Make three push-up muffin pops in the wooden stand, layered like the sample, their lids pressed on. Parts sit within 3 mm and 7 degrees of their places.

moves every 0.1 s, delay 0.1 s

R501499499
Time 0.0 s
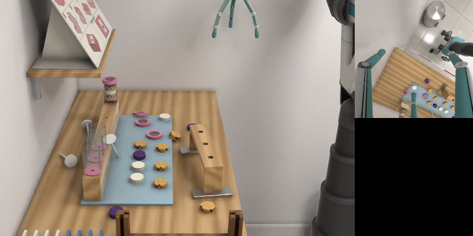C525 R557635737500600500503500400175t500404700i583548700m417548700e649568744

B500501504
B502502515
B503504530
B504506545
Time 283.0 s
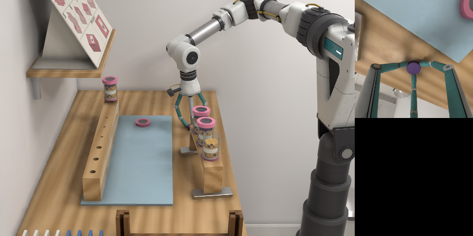C525 R516710676510599507496494600038t500474699i521512699m478513699e574603720

R502455494
R503444488t500501500
R503438481e504490501
R504439472
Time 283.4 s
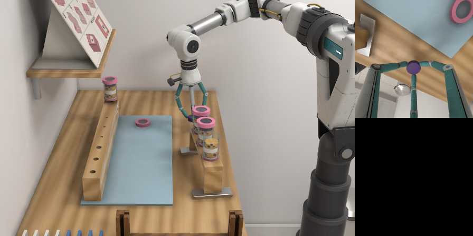C525 R516698675510599507496494600038t500474699i521512699m478513699e578602722

R505442464
R506448456
R507453451i499499500e475481488
R508458446
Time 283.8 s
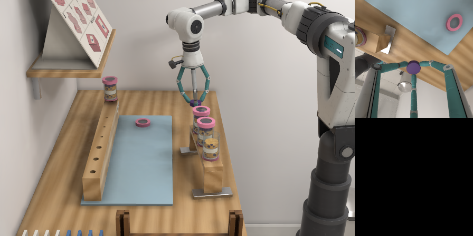C525 R517678664510599507496494600038t500474699i521512699m478513699e574598720

R508462442
R508468439
R508473437
R508477436e460477470
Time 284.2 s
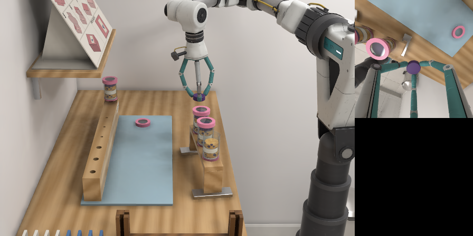C525 R520665646510599507496493600038t500474699i522512699m478513699e562590714

R509480434e459477465
R509484433e459478461
R510487432e460479457
R509491433
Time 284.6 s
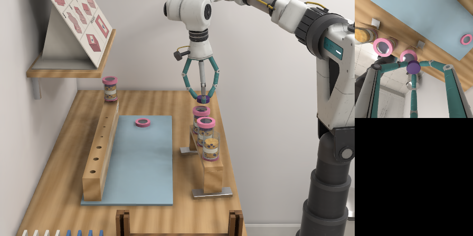C525 R522659624510599507496493600038t500474699i522512699m478513699e546581701

R509493432
R509497432
R509501432e467491444
R509506437e472493446
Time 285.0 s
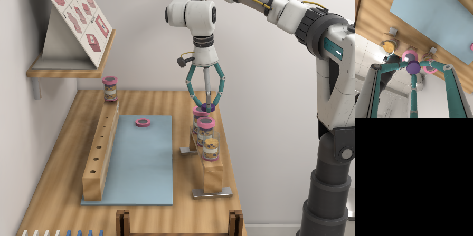C525 R524656601510599507496493600038t500474699i522512699m478513699e532575682

R508510443
R507513459
R505514474
R503510488i498499499
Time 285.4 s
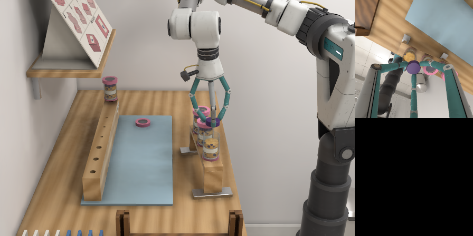C525 R527659582510599508496493600038t500474699i522512699m478513699e523573664

hold
hold
hold
R499502499
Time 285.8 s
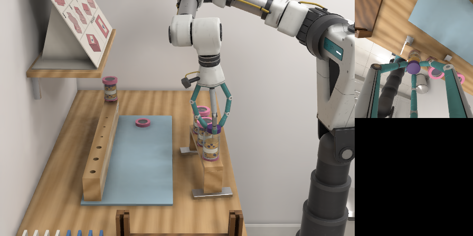C525 R527662579510599507496493600038t500474699i521512699m478513699e522574661

R497504499i499499500
R496507499
R498507499
R500506499i499500500m501500500
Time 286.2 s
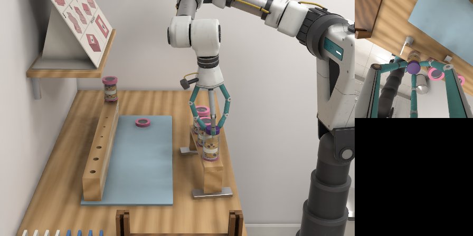C525 R526663579510599507496494600038t500474699i522512699m478513699e521575661

Rt500499500i500501500m499500500
Rt500498500i501501500m499501500
Rt500497500i502501500m498501500
Rt500496500i504502500m496502500
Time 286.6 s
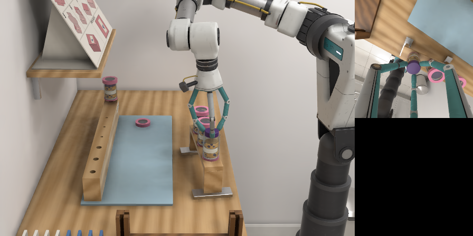C525 R526665579510599507496494600039t500473699i522512699m477513700e521576661

Ri504502500m496502500
Ri503502500
hold
Ri501501500
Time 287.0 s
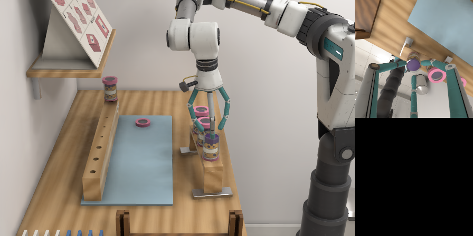C525 R526665579510599507496494600049t500469699i527515699m473516700e521576661

Rt500499501
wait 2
R501492500t500494500i505503500m495503500
R499484503t500490500i509505500m491505500
R492476515
R485474530499500501500i505503500m495503500
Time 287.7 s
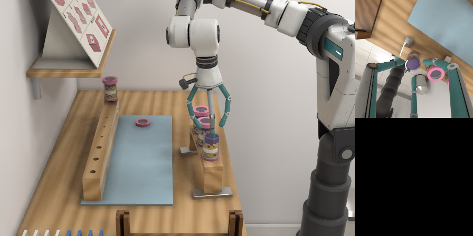C525 R525662580510599507496494600064t500461700i533519699m467519700e521575661

R476481545e522499548
R471491556499500501500e526505553
R468501560500500501500e526511551
R467507561500500502500e528515551
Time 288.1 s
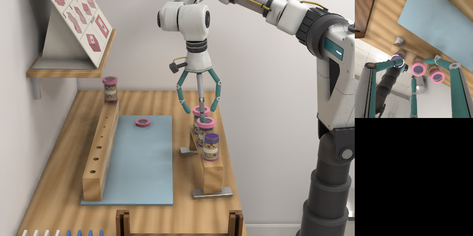C525 R517657595509599505496495600070t500459700i536521699m464521700e528575675

R467512561500500502500e528516546
R467515560500500502500
R468517560499500502500
R468519559499500502500
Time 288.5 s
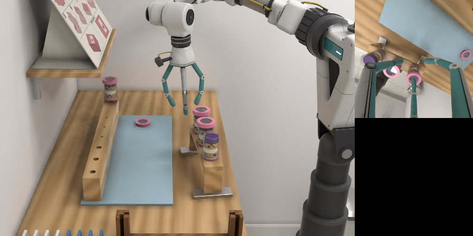C525 R505661615508600504496496600070t500459700i536521699m464521700e537580690

R469521559499500503500
R469522559
R469523558500500503500e521516522
R469525558e518514518
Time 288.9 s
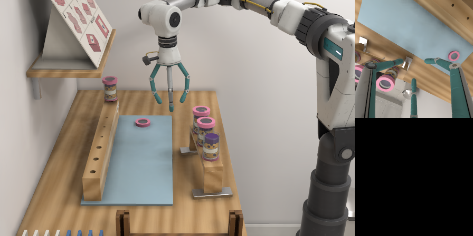C525 R494669636505600502497498600070t500459700i536521699m464521700e545586701

R469527557500500503500e516513515
R470529557e513514512
R470531555499500503500e511514510
R470532554
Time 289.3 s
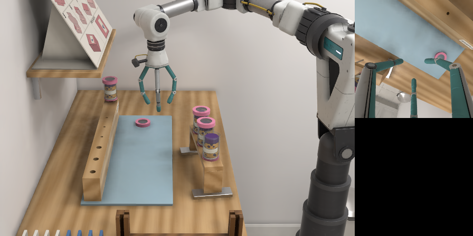C525 R483678655503600502497498600070t500459700i536521699m464521700e551591706

R471535553499500502500
R473538551500500502500
R476542545500500502500
R480543537500500503500
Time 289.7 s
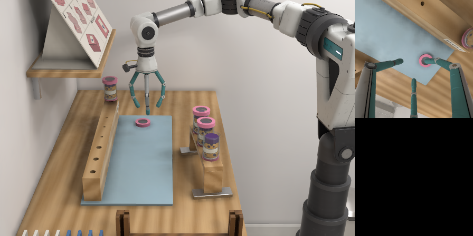C525 R474689671502600500497500600070t500459700i536521699m464521700e552596708

R487538525
R494528514500500502500
R498516505
hold
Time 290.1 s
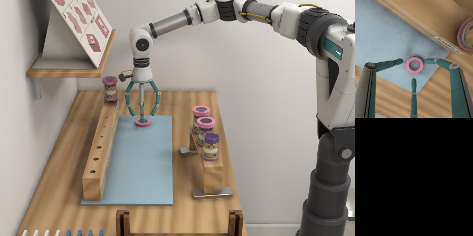C525 R468703682500600500497500600070t500459700i536521699m464521700e550601706

hold
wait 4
R502497499
hold
hold
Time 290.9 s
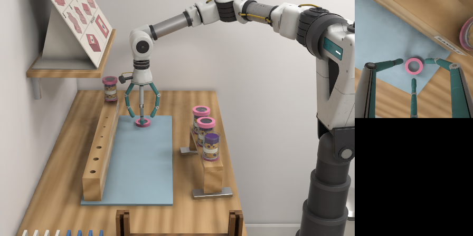C525 R468704682500600500497500600070t500459700i536521699m464521700e549602706

hold
hold
R502503499t500503500i497499500m503498500
R503507499t500507499i492495499m508495499
R503511499t500502500i498499500m502499500
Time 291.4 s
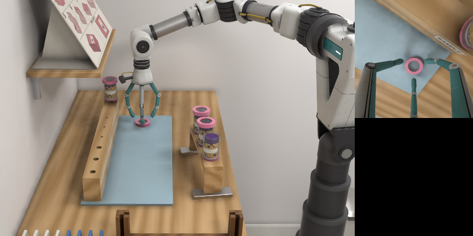C525 R468705682500600500497500600067t500460700i535520699m465520700e550602706

R502511499t500498500i501501500m498501500
R501508499
Rm498501500
R501500499
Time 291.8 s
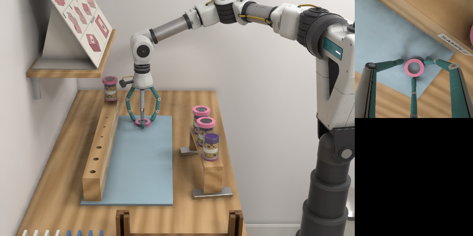C525 R468709682500600500497500600066t500460700i534520699m466520699e549603706

Rt500503500i498498500m502499500
Rt500505500i496497500m504498500
Rt500505500
Rt500505500i496498500m504498500
Rt500505500i496498500m504497500
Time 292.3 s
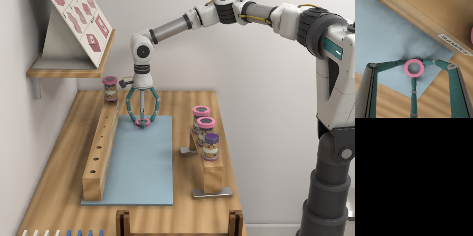C525 R468709682500600500497500600059t500464700i531518699m469518699e549604706

Rm504497500
Rt500503499m504498499
Rt500507498i491494498m509495498
Rt500509497i489493497m511494497
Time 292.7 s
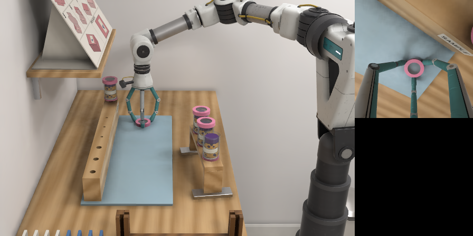C525 R468709682500600500497500600055t500467700i529517699m470517700e549604706

Rt500508498
hold
hold
R502491499
R503482497
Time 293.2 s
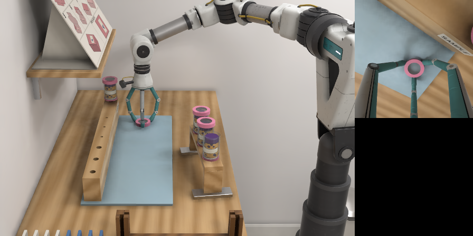C525 R468709682500600500497500600053t500468699i529517699m471517699e549604706

R507467489500499500500e504488504
R512456479e508483506
R520451467500498500500e511482507
R526451458500498500500e510482506
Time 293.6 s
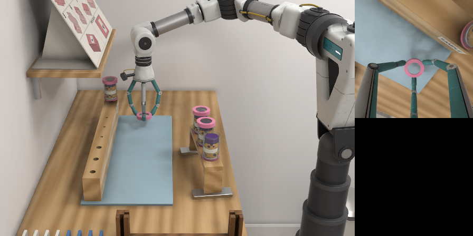C525 R471698678500600500496500600053t500468699i529517699m471517699e551600707

R530455450500497500500e507485504
R531458447
R532461445500497499500
R533464444500497499500
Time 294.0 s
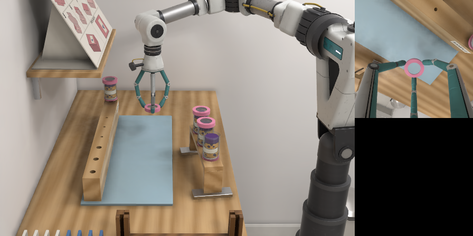C525 R480684662499600500493500600053t500468699i529517699m471517699e554594709

R534466442500497499500
R535468441500497499500
R534469441500497499500e487485488
R535471441500497499500e485485486
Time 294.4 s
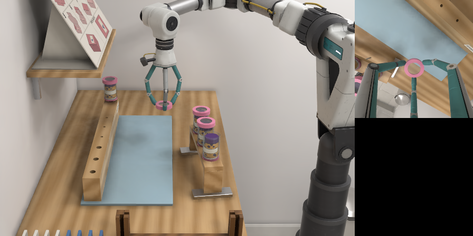C525 R491673643499600500489500599053t500468699i529517699m471517699e552590707

R535472440500497500500e482484482
R536474440500497500500e480484479
R536476439499497499500e478481474
R536478439499497499500e477482472
